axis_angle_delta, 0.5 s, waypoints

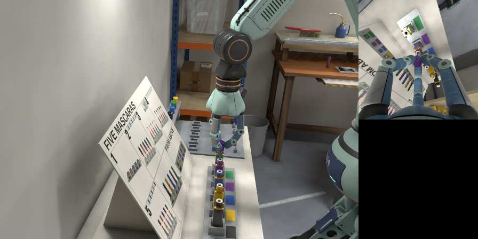R 410 159 137, 0 0 -100, -53 85 0, 12, tips 0 -16 146, 11 6 146, -12 7 146. Base. Camera 430 977 559, 10 -91 -41, -99 -13 4

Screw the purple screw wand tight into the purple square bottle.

position: 0.0 -0.1 -2.5; rotation: 0.00 0.00 1.00 54.5; gripper: 0.0; thumb: 0.0 1.3 -0.7; index: -1.6 -0.9 -1.0; middle: 1.6 -1.0 -1.0
base: 0.0 0.0 0.0
